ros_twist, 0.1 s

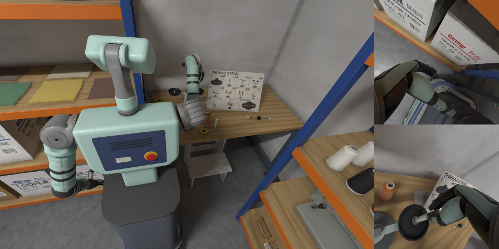R 567 -420 1023, 1 0 -100, 58 -82 1, 8, tips 13 28 104, 20 43 104, 6 52 106. L 195 262 505, 6 -90 -43, -42 -42 81, 81, tips 13 10 103, 18 -89 104, 3 -89 105. Base. Camera -460 -79 1657, 68 -19 -70, -21 -98 6

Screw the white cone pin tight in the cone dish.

right_twist: {linear: {x: 0.001, y: 0.011, z: 0.005}, angular: {x: -0.01, y: 0.00, z: 2.12}}
right_gripper: {position: 0.020}
right_thumb: {thumb_x: -0.011, thumb_y: -0.028, thumb_z: 0.000}
right_index: {index_x: 0.000, index_y: 0.049, index_z: 0.010}
right_middle: {middle_x: 0.000, middle_y: 0.000, middle_z: 0.000}
left_twist: {linear: {x: 0.000, y: 0.000, z: 0.000}, angular: {x: 0.00, y: 0.00, z: 0.00}}
left_gripper: {position: 0.081}
left_thumb: {thumb_x: 0.000, thumb_y: 0.000, thumb_z: 0.000}
left_index: {index_x: 0.000, index_y: 0.000, index_z: 0.000}
left_middle: {middle_x: 0.000, middle_y: 0.000, middle_z: 0.000}
cmd_vel: {linear: {x: 0.000, y: 0.000}, angular: {z: 0.00}}
